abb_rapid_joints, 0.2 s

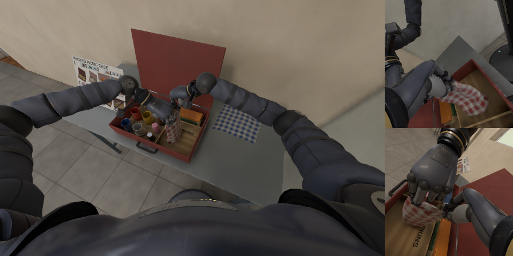R joints 58 23 -66 97 58 -58 4, 540 47 250, 7 11 -99, 49 86 14, 0, tips 15 40 125, 25 50 126, 6 49 126, -10 43 56, -22 42 51. L joints 76 45 -92 97 122 -58 -82, 462 89 233, 7 -18 -98, 45 88 -13, 0, tips 14 -36 125, 25 -48 125, 6 -49 125, -10 -43 56, -22 -42 51. Torso joints 830. Base. Head -3 58. Camera 119 -4 727, 53 -3 -85, -5 -100 0
T_ROB_R: MoveAbsJ [58.0,23.2,-65.9,96.7,58.0,-57.5,4.3], vmax, fine, tool0;
T_ROB_R: g_MoveTo 0.0;
T_ROB_R: Set_thumb [15.4,40.5,124.8];
T_ROB_R: Set_index [24.5,50.0,125.6];
T_ROB_R: Set_middle [6.3,48.6,126.2];
T_ROB_R: Set_ring [-10.0,43.1,55.8];
T_ROB_R: Set_little [-21.7,41.9,51.1];
T_ROB_L: MoveAbsJ [76.3,44.7,-91.9,97.1,121.6,-57.8,-82.5], vmax, fine, tool0;
T_ROB_L: g_MoveTo 0.0;
T_ROB_L: Set_thumb [14.4,-36.1,125.0];
T_ROB_L: Set_index [24.8,-48.3,125.1];
T_ROB_L: Set_middle [6.0,-49.2,125.2];
T_ROB_L: Set_ring [-10.0,-43.4,55.8];
T_ROB_L: Set_little [-21.8,-41.7,50.9];
Set_torso [830.3];
Set_base [0.0,0.0,0.0];
Set_head [-3.0,58.1];

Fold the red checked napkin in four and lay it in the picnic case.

T_ROB_R: MoveAbsJ [56.7,25.2,-66.7,97.9,57.8,-56.9,3.9], vmax, fine, tool0;
T_ROB_R: Set_thumb [19.4,76.7,105.9];
T_ROB_R: Set_index [17.9,31.7,117.2];
T_ROB_R: Set_middle [3.8,30.0,114.6];
T_ROB_R: Set_ring [-10.2,43.4,55.6];
T_ROB_R: Set_little [-21.2,41.6,51.4];
T_ROB_L: MoveAbsJ [75.3,43.2,-93.0,97.8,119.2,-55.3,-80.6], vmax, fine, tool0;
T_ROB_L: Set_thumb [20.1,-74.2,106.2];
T_ROB_L: Set_index [18.3,-32.6,117.5];
T_ROB_L: Set_middle [4.6,-33.4,115.2];
T_ROB_L: Set_ring [-10.0,-43.0,55.8];
T_ROB_L: Set_little [-21.4,-41.7,50.9];
Set_head [-3.0,57.9];
